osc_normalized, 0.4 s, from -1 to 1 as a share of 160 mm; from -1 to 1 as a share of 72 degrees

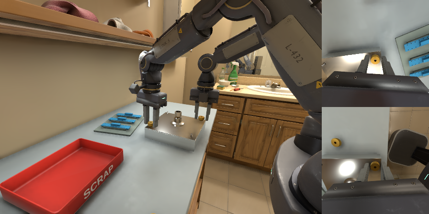R 455 26 63, 0 0 -100, -93 -36 0, 34. L 564 225 63, 0 0 -100, 100 6 0, 35. Base. Camera 185 593 301, 63 -71 -31, -74 -68 3

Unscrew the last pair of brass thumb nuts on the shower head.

[0.001, -0.004, 0.000, -0.001, 0.002, -0.710, 0.65, 0.000, 0.004, -0.003, 0.006, -0.004, -0.712, 0.64, 0.000, 0.000, 0.000]
